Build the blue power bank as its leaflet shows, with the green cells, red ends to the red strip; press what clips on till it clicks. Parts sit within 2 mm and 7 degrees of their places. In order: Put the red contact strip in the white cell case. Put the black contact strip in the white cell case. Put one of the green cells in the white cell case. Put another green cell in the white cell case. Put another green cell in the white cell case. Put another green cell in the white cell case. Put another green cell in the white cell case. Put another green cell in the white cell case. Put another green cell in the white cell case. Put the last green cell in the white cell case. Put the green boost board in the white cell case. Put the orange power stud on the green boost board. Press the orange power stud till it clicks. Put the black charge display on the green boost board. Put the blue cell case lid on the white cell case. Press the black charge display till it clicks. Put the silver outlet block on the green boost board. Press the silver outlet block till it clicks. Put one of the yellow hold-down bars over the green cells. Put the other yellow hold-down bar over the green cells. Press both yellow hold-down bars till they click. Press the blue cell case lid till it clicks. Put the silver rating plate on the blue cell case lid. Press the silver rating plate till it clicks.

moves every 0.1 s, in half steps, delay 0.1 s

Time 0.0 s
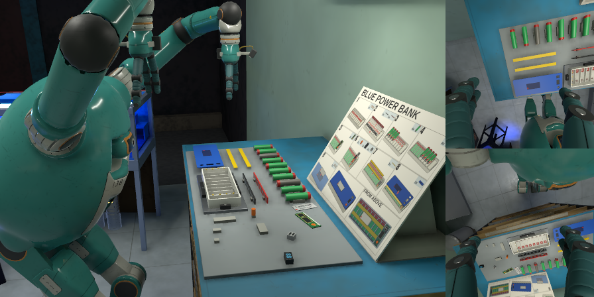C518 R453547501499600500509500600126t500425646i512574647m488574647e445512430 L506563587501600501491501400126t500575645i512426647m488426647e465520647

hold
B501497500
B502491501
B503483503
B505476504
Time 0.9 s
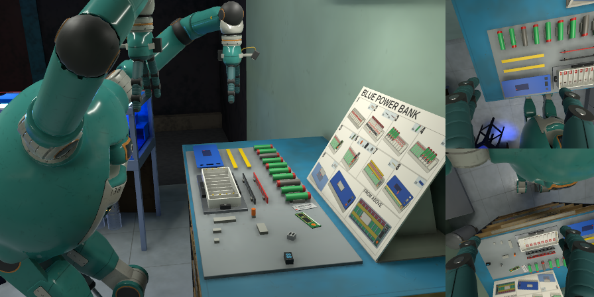C518 R456547486499600500507500600126t500425646i512574647m488574647e449512415 L508563572501600501493501400126t500575645i512426647m488426647e466520632

B503486502
hold
hold
hold
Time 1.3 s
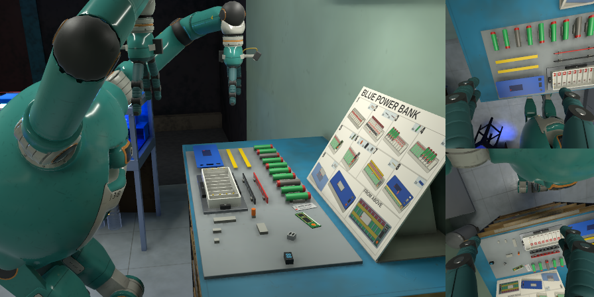C518 R457547483499600500507500600126t500425646i512574647m488574647e450512411 L508563569501600501493501400126t500575645i512426647m488426647e466520628

hold
hold
hold
hold
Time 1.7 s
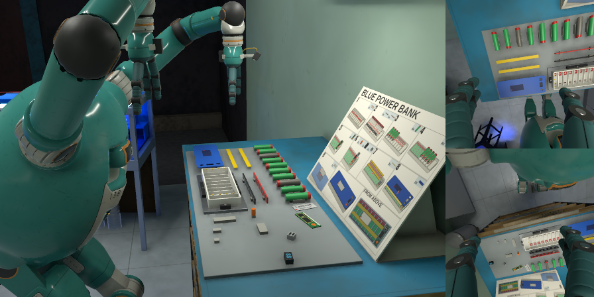C518 R457547483499600500507500600126t500425646i512574647m488574647e450512411 L508563569501600501493501400126t500575645i512426647m488426647e466520628

hold
hold
hold
hold
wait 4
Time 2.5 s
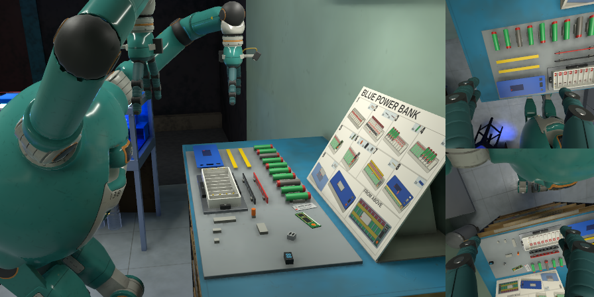C518 R457547483499600500507500600126t500425646i512574647m488574647e450512411 L508563569501600501493501400126t500575645i512426647m488426647e466520628

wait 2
R506502502500482500500t500508500i500492500m500492500 L516518515500494500500t500492500i500509500m500509500
R517506506500462500500t500512500i500488500m500488500 L537542531500488500500t500488500i500512500m500512500
R540520516498446499500t500511500i500489500m500489500 L552568545499488502500t500489500i500511500m500511500
R560538524498440499500t500509499i500490499m500490499 L557588551500490500500t500491499i500511499m500511499
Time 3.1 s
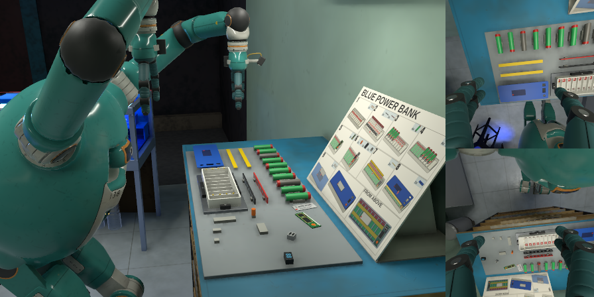C518 R461549484500600500482500598110t500436646i512563647m488563647e455514413 L515571575500600500500500400110t500564646i512437647m488437647e467524630

R568550527500446500500t500507500i500489500m500489500e550532522 L559598552500490500500t500493500i500511500m500511500
R568554527500452500500t500506500i500489500m500489500e545532522 L560598551498490499500t500494500i500511500m500511500
R569554525498458499500t500506500i500488500m500488500e544534524 L557600548498490499500t500494500i500512500m500512500
R569554525498462499500t500507499i500489497m500489497 L552600545501490498500t500493500i500512500m500512500e517530499
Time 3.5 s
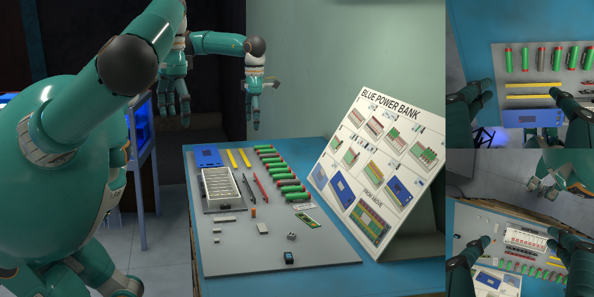C518 R476561490499600499447500585089t500444646i512550647m488550647e466522419 L528593586499600500507500400090t500556646i512450647m488450647e470532633

R569556525501464498500t500507500i500489493m500489493 L539582535501490498500t500492500i500512500m500512500
R566556526501464498500t500508500i500488487m500488487 L525558523499492497500t500492500i500512500m500512500
R565558525501466498500t500508498i500488487m500488487 L512532510500494500500t500491500i500512500m500512500
R566558526501466498500t500509494i500489490m500489490 Lt500491500i500512500m500512500
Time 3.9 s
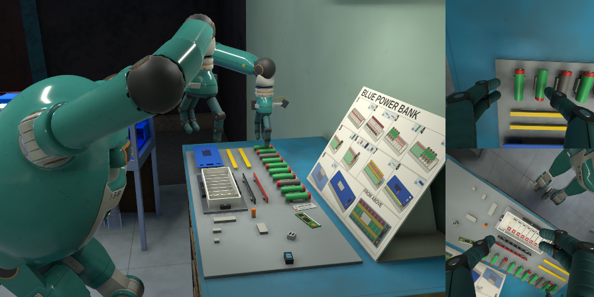C518 R491573496500600500426500568064t500453645i512534635m488534635e475531424 L534606592500600500513500401066t500547646i512464647m488464647e473537632

R565560525498466499500t500509491i500490496m500490496 L500500500t500491500i500512500m500512500
R565560525498466499500t500511487i500491498m500491498e528536530 Lt500490500i500511500m500511500
R565560525501466498500t500511489i500488500m500488500e524532530 Lt500488500i500505500m500505500
R563560524501464498500t500509493i500488500m500488500 Lt500488500i500505500m500505500
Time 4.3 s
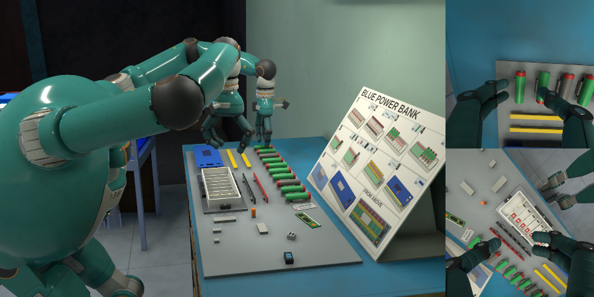C518 R505587502500600500412500547039t500467632i512522631m488522631e481539431 L534606592500600500513500401042t500535646i512476647m488476647e473537632

R561562523498460499500t500507497i500489500m500489500 Lt500487500
R561564523499458497500t500506500i500494500m500494500 Lt500496499i500505499m500505499
R557568522501452498500t500505500i500496500m500496500 Lt500485495i500513496m500513496
R552566519500448500500t500510500 Lt500496499i500503499m500503499
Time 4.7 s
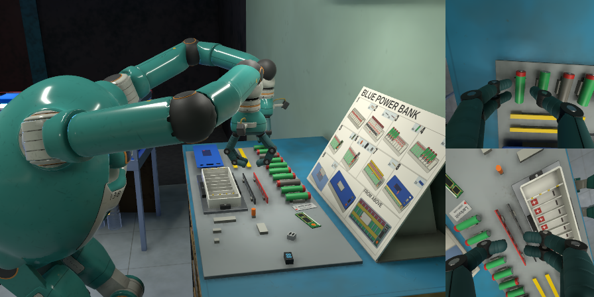C518 R518601507500600500401500516021t500475630i512513631m488513631e486549439 L534606592500600500513500401025t500524645i512482646m488482646e473537632

R536552514500452500500t500505499i500499499m500499499 Lt500487497i500507498m500507498
R519536507501460498500t500507497i500494497m500494497e505518510 Lt500503502i500493502m500493502
R506518502501476498500t500504500i500499500m500499500e502506504 Lt500504502
R500504500t500505501e500498500
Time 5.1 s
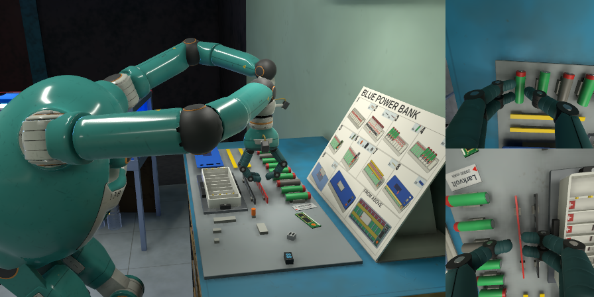C518 R523609509500600500401500488009t500482628i512509629m488509629e488554442 L534606592500600500513500401020t500519644i512482646m488482646e473537632

Rt500505501i500502501m500502501
Rt500504499i500498499m500498499
R500500500t500503500i500501500m500501500
R500506504
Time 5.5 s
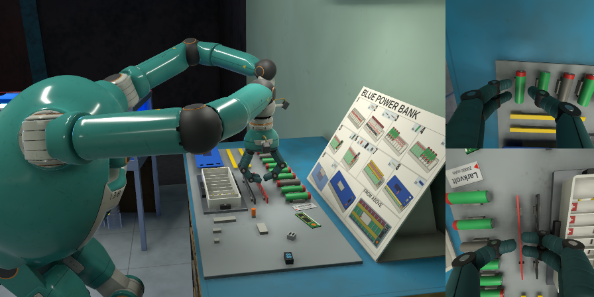C518 R523609509500600500401500487005t500487629i512510630m488510630e488553442 L534606592500600500513500401026t500522645i512479646m488479646e473537632

R500514507
R499516509499500502500
R500514507
R500512504
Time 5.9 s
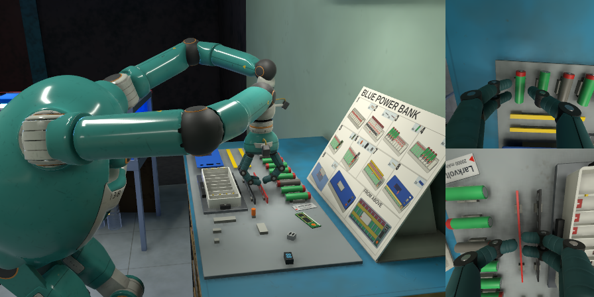C518 R523612511500600500401500487006t500488629i512511630m488511630e488555444 L534606592500600500513500401026t500522645i512479646m488479646e473537632

R499510502
R500506500
hold
hold
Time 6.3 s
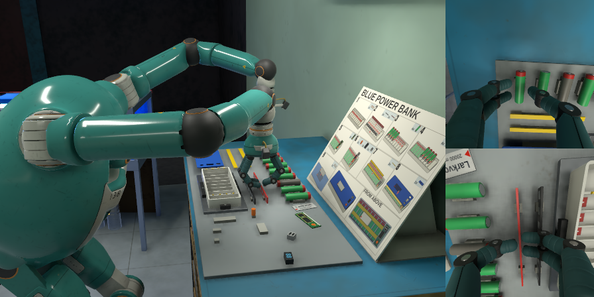C518 R523614511500600500401500487006t500488629i512511630m488511630e488556444 L534606592500600500513500401026t500522645i512479646m488479646e473537632

hold
Rt500505500i500495500m500495500
hold
Ri500495500m500495500
Rt500499500i500499500m500499500
Rt500502498i500499499m500499499
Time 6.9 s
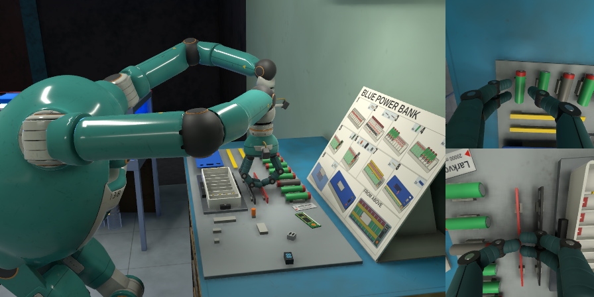C518 R523614511500600500401500487000t500492630i512507631m488507631e488556444 L534606592500600500513500401026t500522645i512479646m488479646e473537632

Rt500504497i500497498m500497498
Rt500507496i500495497m500495497
hold
hold
R500498500t500506496
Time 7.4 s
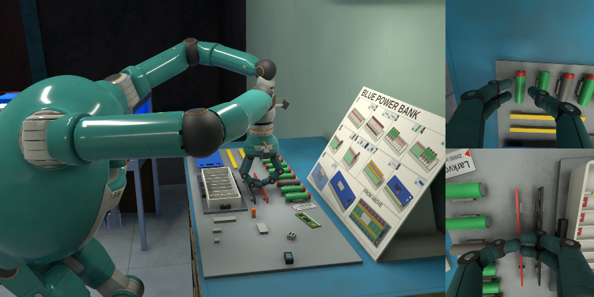C518 R523614511500600500401500487000t500492629i512507631m488507631e488556444 L534606592500600500513500401026t500522645i512479646m488479646e473537632

R500496500
R500494500
R500494500
R500490500
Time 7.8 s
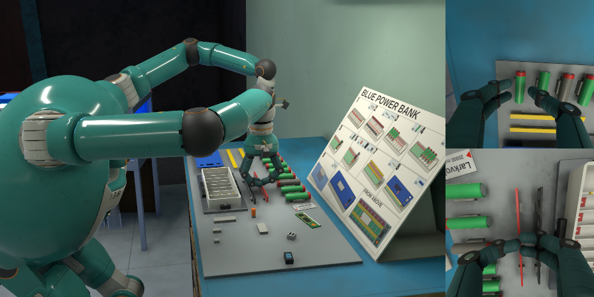C518 R523613511500600500401500487000t500492629i512507631m488507631e488555444 L534606592500600500513500401026t500522645i512479646m488479646e473537632

R500488500
R500484500
R497478501
R480472501501500498500
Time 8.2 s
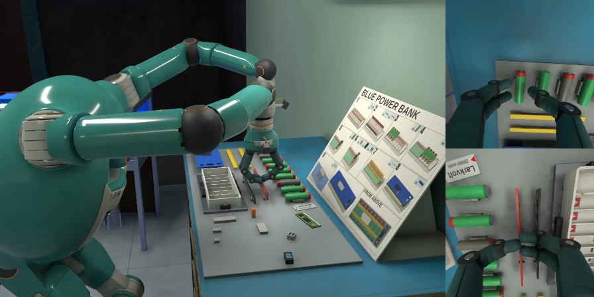C518 R522608511500600500401500487000t500492629i512507631m488507631e488554444 L534606592500600500513500401026t500522645i512479646m488479646e473537632

R460468503502500494500
R434470503501500491500
R417478504501500491500e488474471
R427494503501500491500
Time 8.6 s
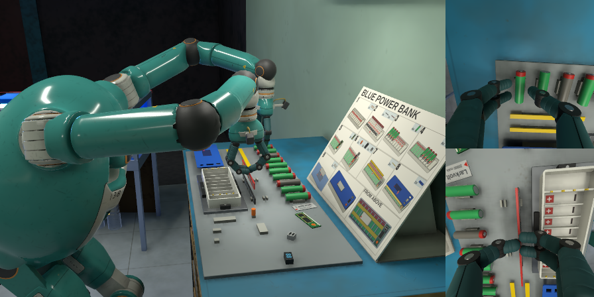C518 R510603511506600501401506487000t500492629i512507631m488507631e486549438 L534606592500600500513500401026t500522645i512479646m488479646e473536632

R448508503502500494500
R473512502501500498500
hold
hold
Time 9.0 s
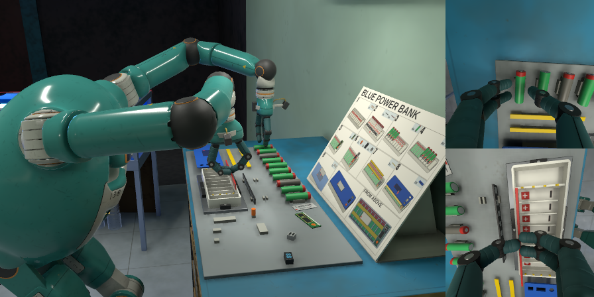C518 R503604512509600502401509487000t500492629i512507631m488507631e485549436 L534606592500600500513500401026t500522645i512479646m488479646e473536632

hold
R503508499500500507500
R504516498500500512500
R505516496499500509500
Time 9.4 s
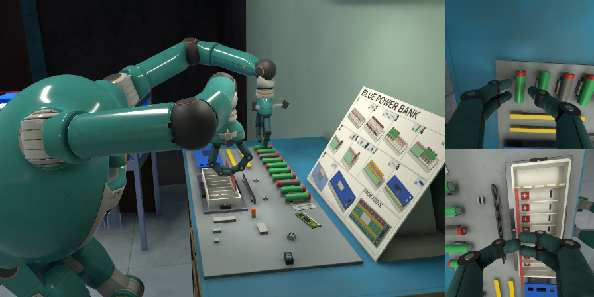C518 R503606512504600502401504487000t500492629i512507631m488507631e486550436 L534606592500600500513500401026t500522645i512479646m488479646e473536632

R504512498
R502510501
R502510501
R500508500
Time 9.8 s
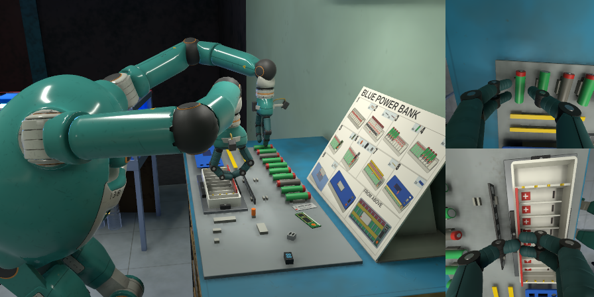C518 R504608511503600501401503488000t500492629i512507631m488507631e486552437 L534606592500600500513500401026t500522645i512479646m488479646e473536632

R500508500
hold
hold
hold
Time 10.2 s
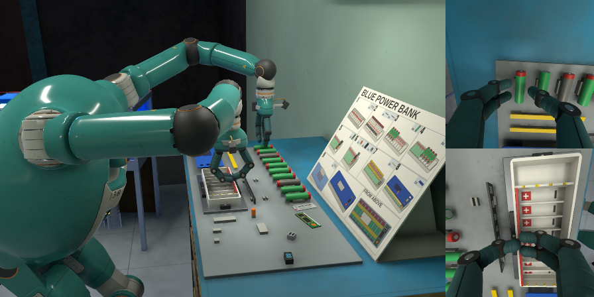C518 R504609511503600501401503487000t500492629i512507631m488507631e486553437 L534606592500600500513500401026t500522645i512479646m488479646e473536632

R500498500t500503498i500497498m500497498
Rt500499500i500499500m500499500
R500496500t500498500i500502500m500502500
R504496500501500503500t500497500i500503500m500503500
R524490496499500513500t500497500i500504500m500504500
R545490493497500524500i500503500m500503500
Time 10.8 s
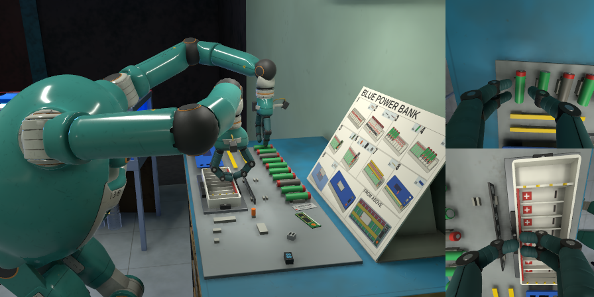C518 R506608511499600501401499487003t500489629i512509631m488509631e486552438 L534606592500600500513500401026t500522645i512479646m488479646e473536632

R555502492495500530500
R550516492496500528500t500499500
R530514493496500517500
hold
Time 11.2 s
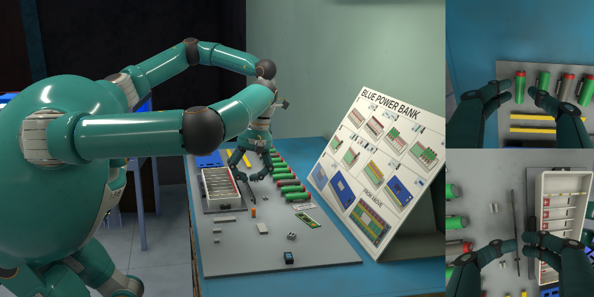C518 R515610509480598498403479488006t500488629i512511631m488511631e489556445 L534606592500600500513500401026t500522645i512479646m488479646e473536632

hold
R500500500
R502502501
R502510501
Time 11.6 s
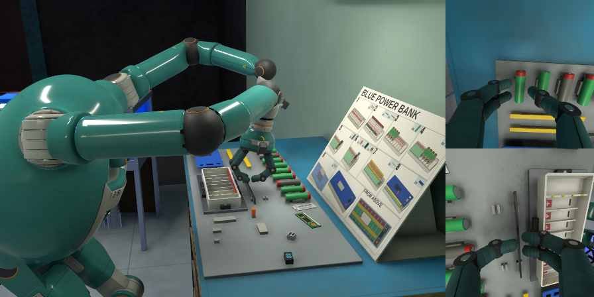C518 R515610509480598498403480488006t500488629i512511631m488511631e489556446 L534606592500600500513500401026t500522645i512479646m488479646e473536632

R499518502
R499520502
R500516500
R500510500
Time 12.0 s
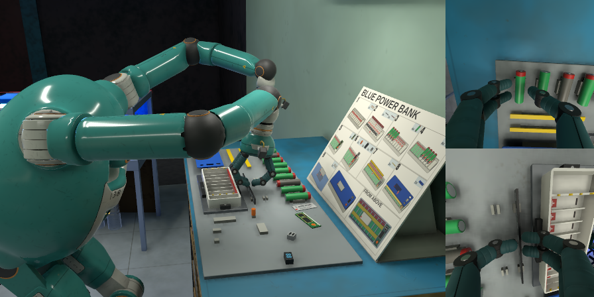C518 R515613510480598498403480488006t500488629i512511631m488511631e489558446 L534606592500600500513500401026t500522645i512479646m488479646e473536632

hold
R500500500
hold
Rt500504500i500496500m500496500
Rt500505500i500495500m500495500
Rt500505500i500495500m500495500
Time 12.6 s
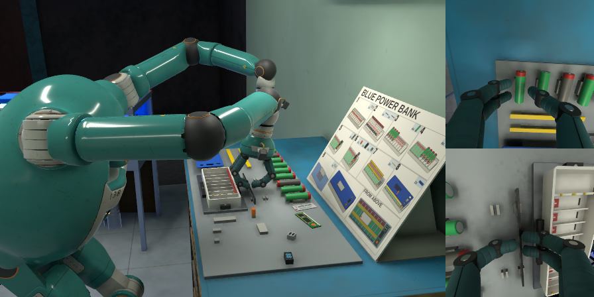C518 R515614510480598498403480488003t500490629i512509631m488509631e489558446 L534606592500600500513500401026t500522645i512479646m488479646e473536632

Rt500504500i500496500m500496500
Rt500500499i500499499m500499499
Rt500502497i500498497m500497497 L498508499
Rt500505495i500496496m500496496 L497514498
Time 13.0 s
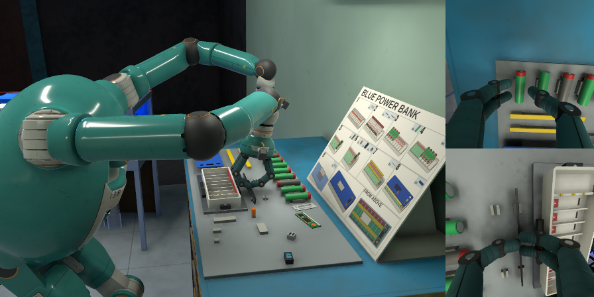C518 R515614510480598498403480488000t500492630i512507631m488507631e489558445 L534606592500600500513500401026t500522645i512479646m488479646e473537632

Rt500505496i500496497m500496497 L496516500
Rt500506497m500495498 L496516500
Ri500495498 L496514500501502498500
L498512499
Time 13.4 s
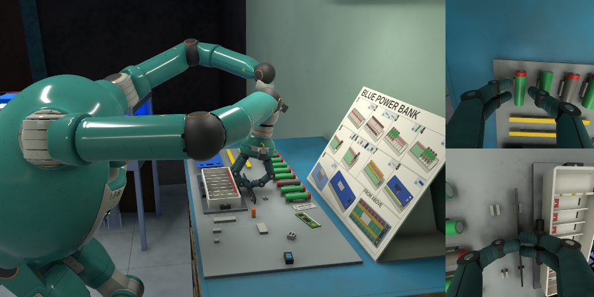C518 R515614510480598498403480488000t500492629i512507630m488507630e489558445 L533610592500600501513501401026t500522645i512479646m488479646e473538633

hold
hold
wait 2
R500498500
R500494500
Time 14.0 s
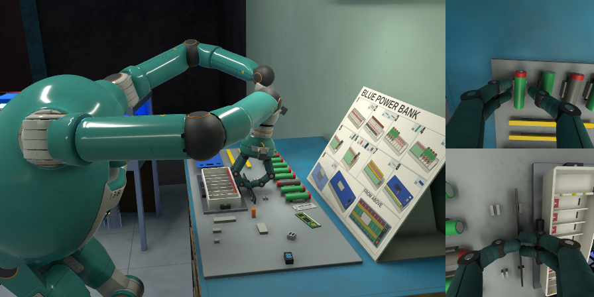C518 R515614510480598498403480488000t500492629i512507631m488507631e489558445 L533611591500600501513501401026t500522645i512479646m488479646e473538633

R500492500
R500490500
R500488500e501486503
R500484500
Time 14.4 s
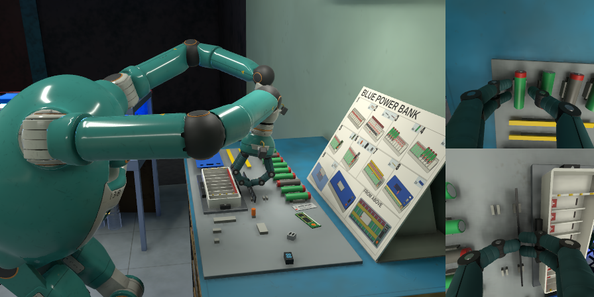C518 R515612510480598498403480488000t500492629i512507631m488507631e489556446 L533611591500600501513501401026t500522645i512479646m488479646e473538633

R497478501
R488464500501500498500
R474454500500500496500
R445456500500500496500
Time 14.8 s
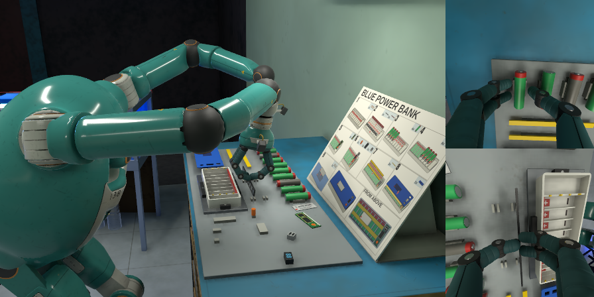C518 R514606510481598498403481488000t500492629i512507631m488507631e488552444 L533611591500600501513501401026t500522645i512479646m488479646e473538633

R417466499500500496500e488476466
R404486498502500494500e488484464
R403504499502500494500e489490469
R426520500500500496500
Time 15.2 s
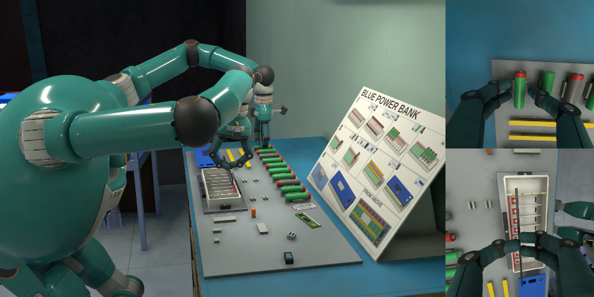C518 R493601509487599499402487487000t500492629i512507631m488507631e485549436 L533611591500600501513501401026t500522645i512479646m488479646e473538633

R455526500
R478522500500500500500
hold
hold
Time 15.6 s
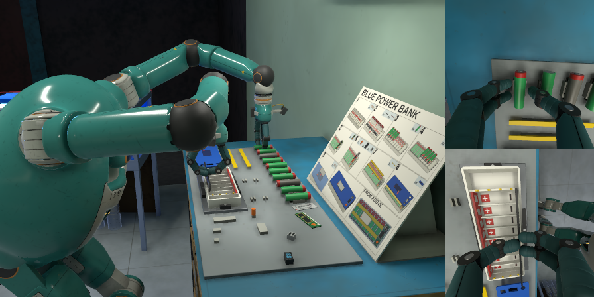C518 R487604509489599499401489487000t500492629i512507631m488507631e485550435 L533611591500600501513501401026t500522645i512479646m488479646e473538633

hold
R499508497501500503500
R499514497
R499514497
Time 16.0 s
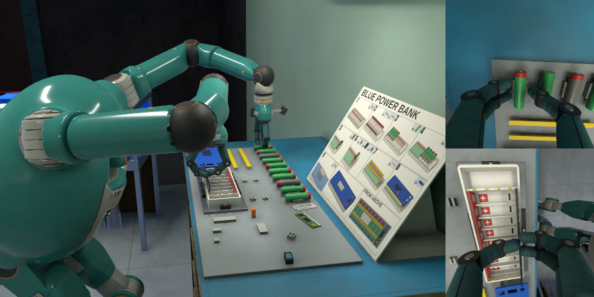C518 R487606509487599499402487487000t500492629i512507631m488507631e485551435 L533611591500600501512501401026t500522645i512479646m488479646e473538633

R498512499499500502500
R498510499
R498510499
R500508500
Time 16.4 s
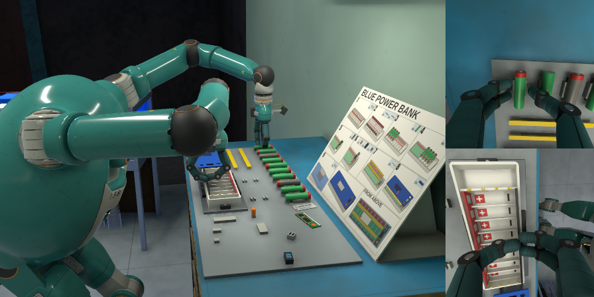C518 R487608509487599499402487487000t500492629i512507631m488507631e485553435 L533611591500600501513501401026t500522645i512479646m488479646e473538633

R500508500
hold
hold
hold
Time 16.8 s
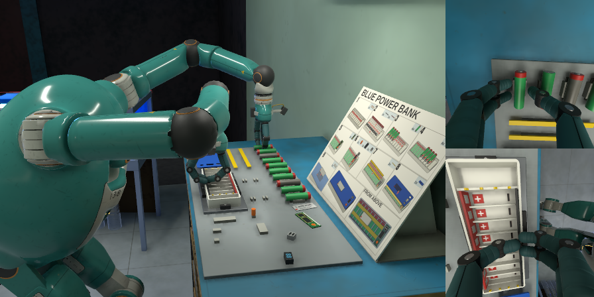C518 R487609509487599499402487487000t500492629i512507631m488507631e485553435 L533611591500600501513501401026t500522645i512479646m488479646e473538633

Rt500503498i500498499m500497499 Lt500495500i500505500m500505500
R500498500t500500501i500499500m500499500
R500496500t500498500i500502500m500502500 Lt500495500i500505500m500505500
R500496500501502498500t500497500i500503500m500503500 Lt500495500i500505500m500505500
R502492497501520498500t500495500i500506500m500506500 Lt500499500i500501500m500501500
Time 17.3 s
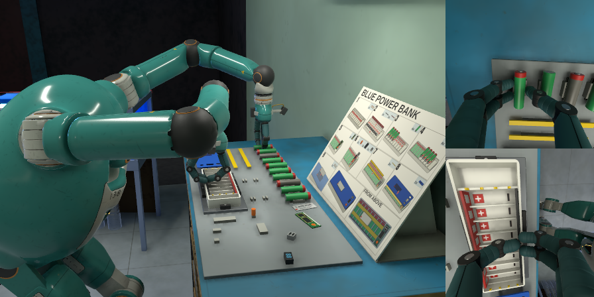C518 R487609509487599499402487488000t500491630i512508631m488508631e485553434 L533611592500600501513501401017t500517646i512483647m488483647e473538633

R506488490501542498500t500489500i500512500m500512500 Lt500496499i500503499m500503499
R522482469499570497500i500510500e481478459 Lt500495498i500504498m500504498
R540478445499592494500m500507500e470474440 Lt500493497i500506498m500506498
R557474422499600494500e459478426 Lt500494498
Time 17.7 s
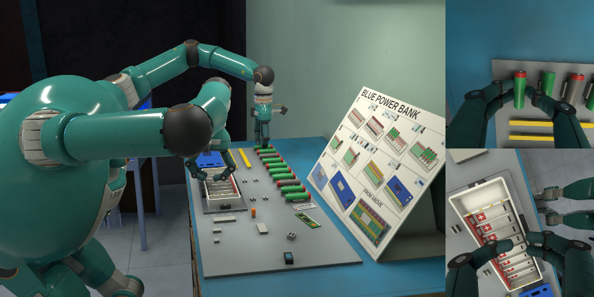C518 R492605502490599504407490536021t500481630i512518631m488518631e481549426 L533611592500600501513501401015t500516645i512484646m488484646e473538633

R567474407498598496500e455478426
R573476402498592496500 L500502500t500494498
R574476400498586496500 L498498499t500493497i500506498m500506498
R575478398497580498500 L494480491503500499500t500492497i500507498m500507498
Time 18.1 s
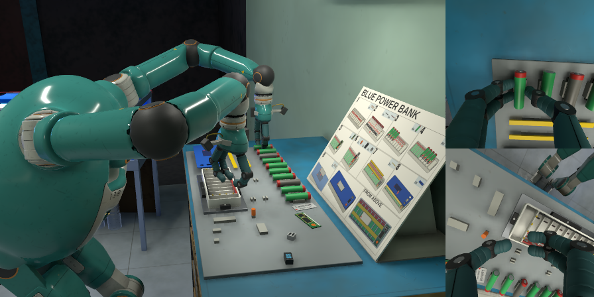C518 R509599479497600507459493591023t500479630i512519631m488519631e472546412 L533610591500600501513501401014t500516645i512484646m488484646e473538633

R575480398497578498500 L486460477507500500500t500491497
R576480399497580498500e476488478 L468454446512500503500t500490496i500508497m500508497
R575482398496582500500e484488488 L449460417514500504500
R576484399496588500500e496488500 L440470402512500503500
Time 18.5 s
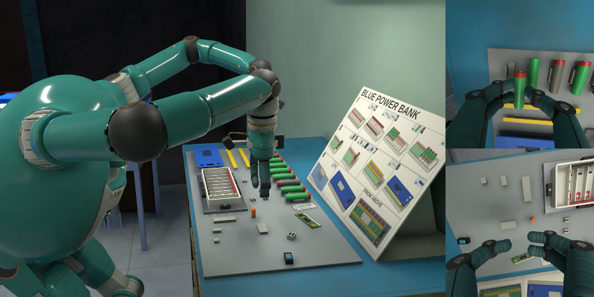C518 R524595459501600505512495599023t500479630i512519631m488519631e467544407 L526602581499600508512508401014t500515645i512485646m488485646e475533628

R574490403496594500500 L438482401511500502500e526470448
R562492418496600500500 L436488400511500502500e531470437
R548498436494598501500 L435492401511498502500e533474431
R532502461496580500500 L435496401509498504500e534478422
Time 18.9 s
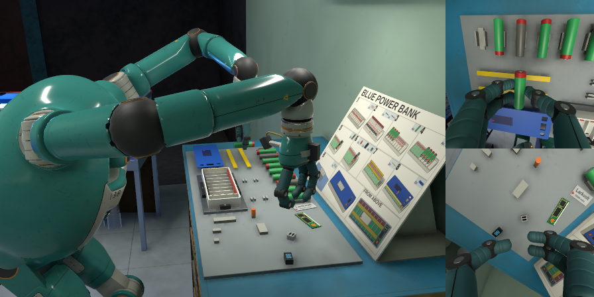C518 R538594441501600501575499566023t500479630i512519631m488519631e469543410 L512599559499599517513517402014t500515645i512485646m488485646e481527615

R515504484497558501500 L436498400509500504500e532478409
R503502495498532499500 L436504400511500502500e530482401
L438510403511500502500e527490396
L452518424512500503500e520498406
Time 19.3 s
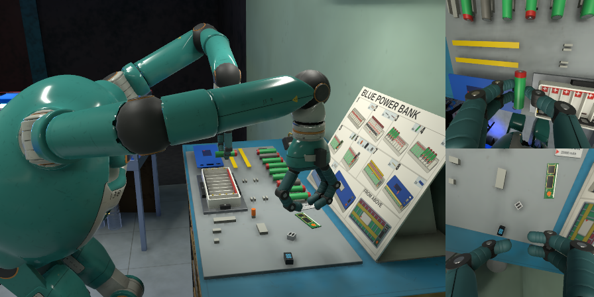C518 R540594439501600499591499542023t500479630i512519631m488519631e469542410 L498600538498597525513525404014t500515645i512485646m488485646e488523593

L469522449512500503500e514504426
R501500503 L485514476
hold
hold
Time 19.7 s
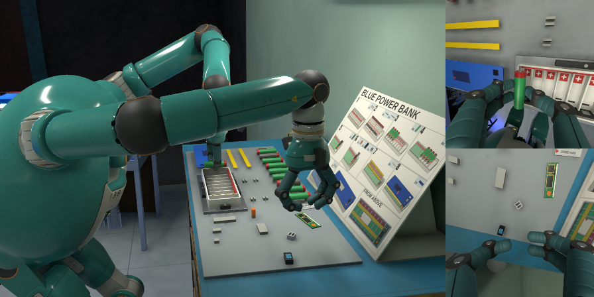C518 R540595439501600499590499543023t500479630i512519631m488519631e469542410 L494603531496595531512531406014t500515645i512485646m488485646e489523583

L500500500
hold
L501502498
L501506498501502498500
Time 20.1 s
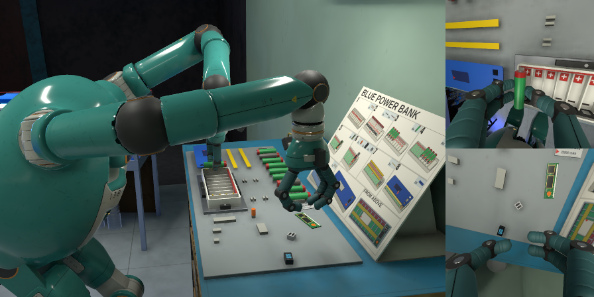C518 R540595439501600499590499543023t500479630i512519631m488519631e469542410 L494603530497595530512530406014t500515645i512485646m488485646e490524583

L502508497
L502508497
L502508497501500498500
L499508497
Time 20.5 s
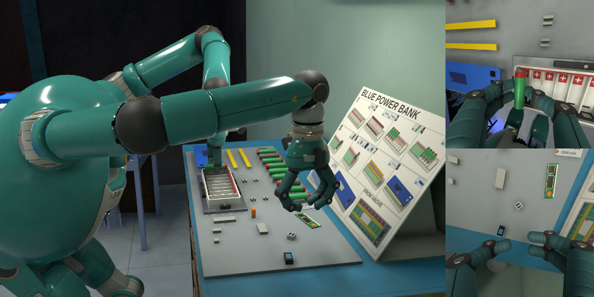C518 R540595439501600499590499543023t500479630i512519631m488519631e469542410 L494605530498595531512531406014t500515645i512485646m488485646e490524581

L499506497
L500504500
hold
hold
